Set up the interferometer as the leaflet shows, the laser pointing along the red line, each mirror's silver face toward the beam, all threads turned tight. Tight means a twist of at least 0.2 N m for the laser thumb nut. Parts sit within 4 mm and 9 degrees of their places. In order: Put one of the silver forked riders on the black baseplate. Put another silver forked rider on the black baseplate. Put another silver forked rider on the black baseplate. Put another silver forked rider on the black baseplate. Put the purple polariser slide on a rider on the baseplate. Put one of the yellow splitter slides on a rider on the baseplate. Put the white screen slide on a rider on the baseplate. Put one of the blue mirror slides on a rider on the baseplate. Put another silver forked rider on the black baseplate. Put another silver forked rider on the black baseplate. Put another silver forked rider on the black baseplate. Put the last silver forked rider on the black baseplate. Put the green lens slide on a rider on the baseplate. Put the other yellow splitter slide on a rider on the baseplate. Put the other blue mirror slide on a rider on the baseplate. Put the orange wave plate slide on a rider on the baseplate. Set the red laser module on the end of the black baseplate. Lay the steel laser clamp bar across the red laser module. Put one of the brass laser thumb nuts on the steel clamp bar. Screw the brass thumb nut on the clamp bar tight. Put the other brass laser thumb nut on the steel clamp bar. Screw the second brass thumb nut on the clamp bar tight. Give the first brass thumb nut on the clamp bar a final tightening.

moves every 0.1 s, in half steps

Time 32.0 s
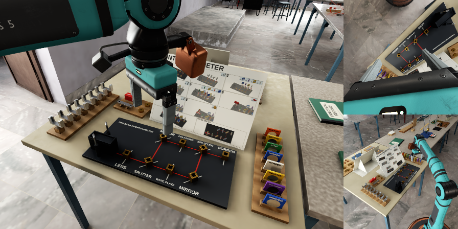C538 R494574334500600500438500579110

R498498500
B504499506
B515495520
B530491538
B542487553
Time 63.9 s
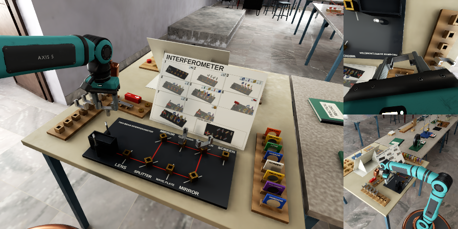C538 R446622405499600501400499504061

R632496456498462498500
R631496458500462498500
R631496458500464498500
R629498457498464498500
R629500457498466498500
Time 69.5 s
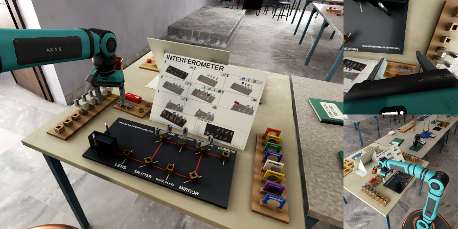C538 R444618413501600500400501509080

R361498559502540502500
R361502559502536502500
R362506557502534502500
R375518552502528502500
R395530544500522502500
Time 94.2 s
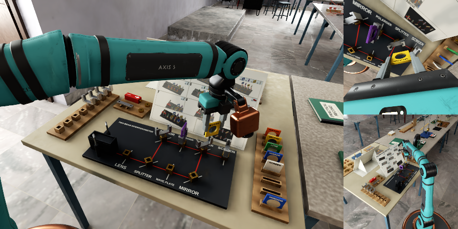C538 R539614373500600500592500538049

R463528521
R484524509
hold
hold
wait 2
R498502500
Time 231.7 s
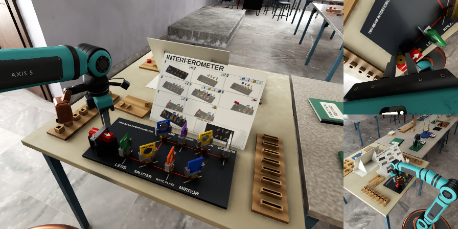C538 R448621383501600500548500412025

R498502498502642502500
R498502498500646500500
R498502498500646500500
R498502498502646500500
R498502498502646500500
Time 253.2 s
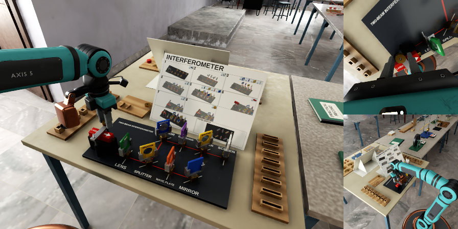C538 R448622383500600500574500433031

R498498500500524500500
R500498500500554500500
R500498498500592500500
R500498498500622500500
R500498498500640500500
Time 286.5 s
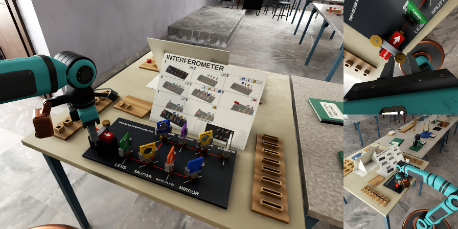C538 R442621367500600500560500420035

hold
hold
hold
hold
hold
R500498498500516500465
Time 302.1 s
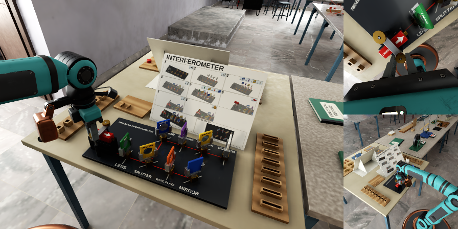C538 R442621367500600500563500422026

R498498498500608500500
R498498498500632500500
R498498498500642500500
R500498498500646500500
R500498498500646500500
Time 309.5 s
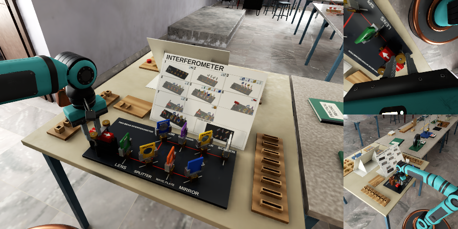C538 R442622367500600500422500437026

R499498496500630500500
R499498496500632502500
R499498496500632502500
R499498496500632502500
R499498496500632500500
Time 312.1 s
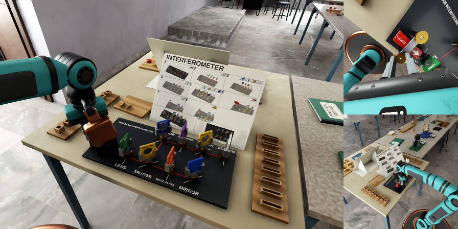C538 R442622367500600501588500547026

R498498498500548500500
hold
hold
hold
hold
R498498498500514500500
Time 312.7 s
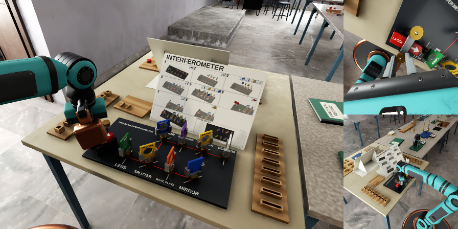C538 R442622367500600500594500535024

R498498498500532500500
R498498498500558502500
R498498500500580502500
R498498500500596502500
R498498500500596500500
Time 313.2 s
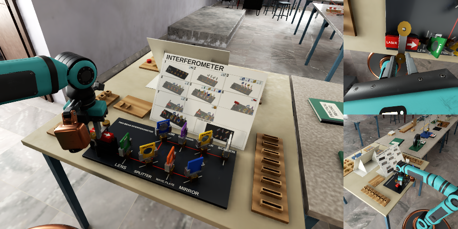C538 R442622367500600500599500490026

R498498498500570500500
hold
hold
hold
hold
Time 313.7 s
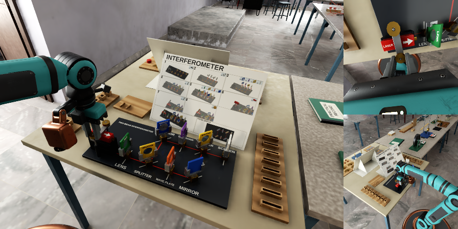C538 R442622367500600500594500467025

R498498500500500500515
hold
hold
hold
R498496498
R498490498
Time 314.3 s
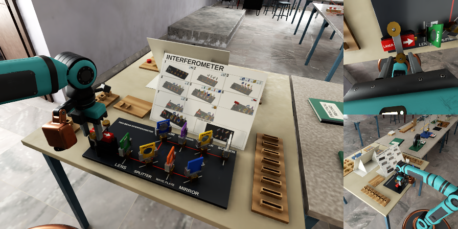C538 R442622367500600500594500467040

R500482498
R500470498
R500460498500496500500
R500458498500472500500
R504460501500444500500
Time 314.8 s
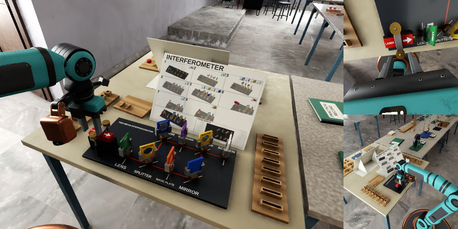C538 R442615367500600500597500474040

R508468500500422500500
R512474500500412500500
R516482499500410500500
R516488499500410500500
R518492500500412498500
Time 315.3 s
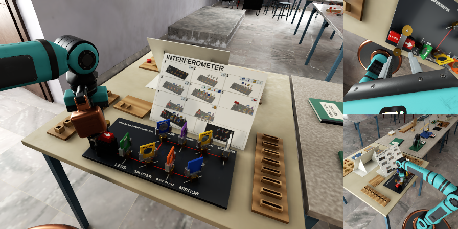C538 R445611367499600500594501535040

R518494502500412498500
R518496502500412498500
R518498502500410500500
R516500503500410500500
R515500505500410500500
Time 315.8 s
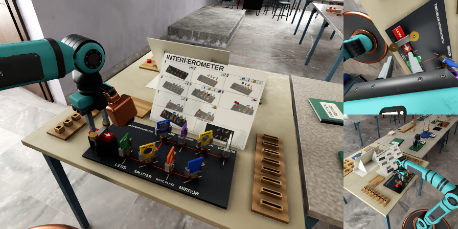C538 R449611368500600500555501584040

R512500509500412498500
R510500510500412498500
R508500512500412498500
R505500513500410500500
R503500513502410500500
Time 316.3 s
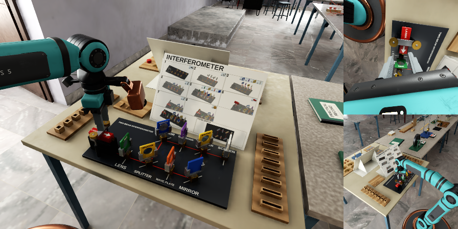C538 R451612370500600499494501600040

R501500515502410500500
R499498514502410500500
R497498516500412500500
R497500516500412500500
R495500515500412498500
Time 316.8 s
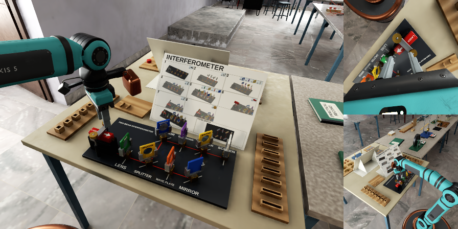C538 R451612374500600500436500577040

R495500515500410500500
R495500515500410500500
R495502515500410500500
R495502515502412500500
R493502515502412500500
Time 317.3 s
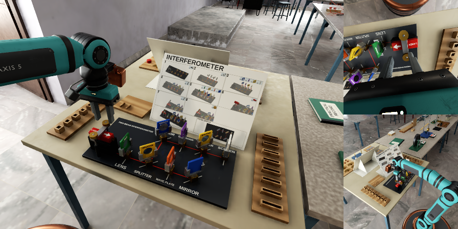C538 R450612377500600500403500524040

R493502515500412500500
R492504517500410500500
R492506517500410500500
R492510517500410500500
R493514515500412500500
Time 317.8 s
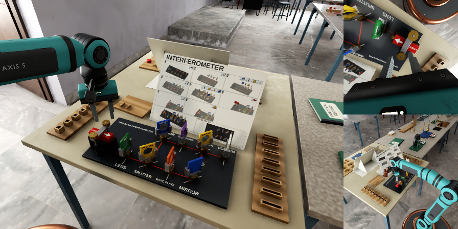C538 R449614381500600500408500461040

R495520513500412500500
R496526509500416500500
R497530505500438500500
R498530502
R498524500
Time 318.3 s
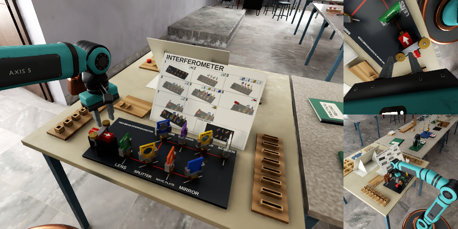C538 R448620383500600500435500424040

R498518500
R498510498
hold
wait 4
R500498500
hold
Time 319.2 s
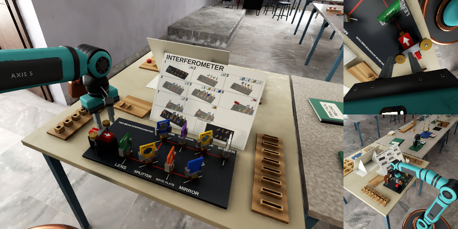C538 R448622383500600500435500424040

hold
R498498500500500500460
hold
hold
hold
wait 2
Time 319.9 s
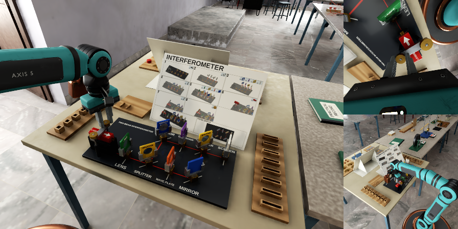C538 R448622383500600500435500424025

R498498498500516500500
R498498498500536500500
R498498498500572500500
R498498498500602500500
R498498498502626500500
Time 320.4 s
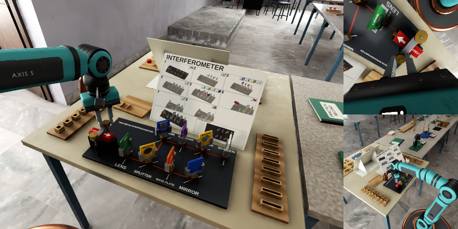C538 R448622383500600500410500456024

R498498498502636500500
R498498498502640500500
R498498498500642500500
R498498498500642500500
R498498498500642500500
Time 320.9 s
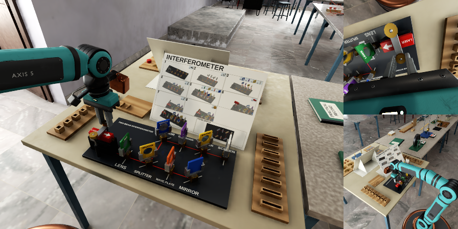C538 R448622383500600500413500550024

R498498498500642500500
R498498498500634500500
R500498498500598500500
R500496500500556500500
hold
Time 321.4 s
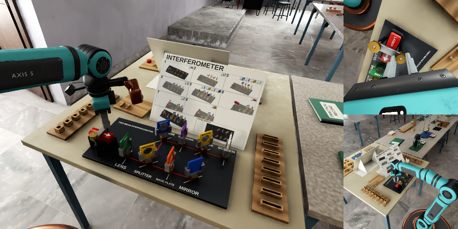C538 R448622383500600500467500594026

hold
hold
hold
R498498498500518500500
R498498498500536500500
R498498498500568500500
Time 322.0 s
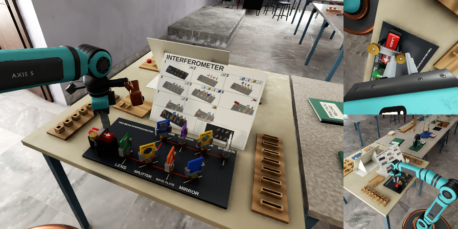C538 R448622383500600500478500598026

R498498498500592500500
R500498498500610500500
R500498498500616500500
R500498498500618500500
R498498498500620500500
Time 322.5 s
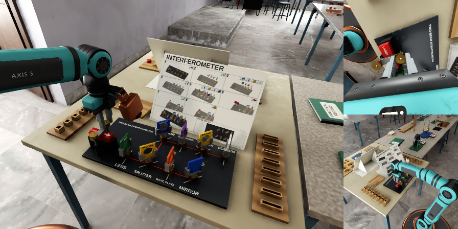C538 R449622383500600500552500585026

R498498500500620500500
R498498500500614502500
R498498500500582502500
hold
hold
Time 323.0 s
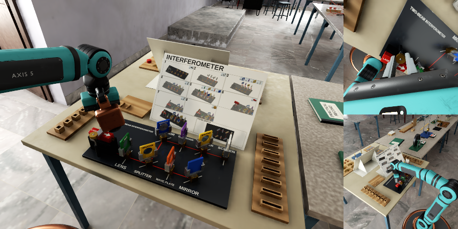C538 R448622383500600500591500541025

hold
hold
R498498498500504500525
hold
hold
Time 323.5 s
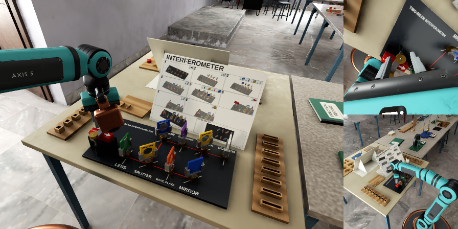C538 R448622383500600500592500540050

hold
R500496498
R500488498
R500476498
R498454498
R498432498
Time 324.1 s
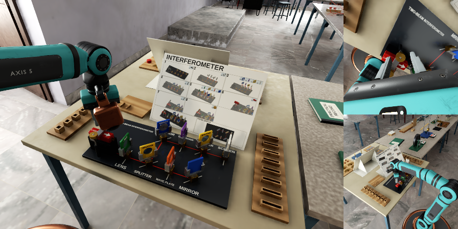C538 R448619383500600500592500539050

R498406500
R498392500
R498390500
R498400498
R500420498
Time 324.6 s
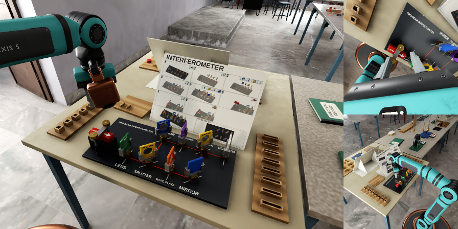C538 R448599383500600500592500539050

R500442498
R500466500
hold
hold
R498498498
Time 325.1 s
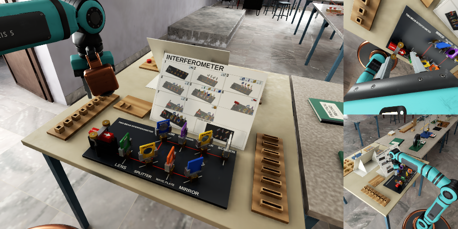C538 R448592383500600500592500539050

hold
hold
hold
hold
hold
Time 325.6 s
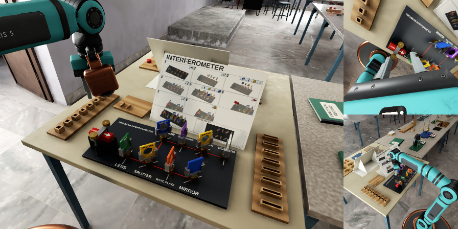C538 R448592383500600500592500539050

hold
hold
hold
hold
hold
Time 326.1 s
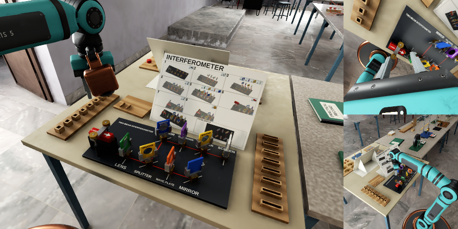C538 R448592383500600500592500539050

done
